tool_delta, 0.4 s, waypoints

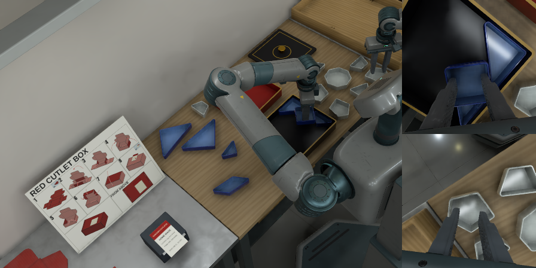R 490 1487 1330, 0 100 0, -100 0 -5, 34. L 175 1484 1136, -1 100 0, 2 0 100, 43. Base. Camera 2419, -12 80 59, 99 15 0

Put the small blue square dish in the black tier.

R500500529500500500500 L498502526500500500504 B500500500
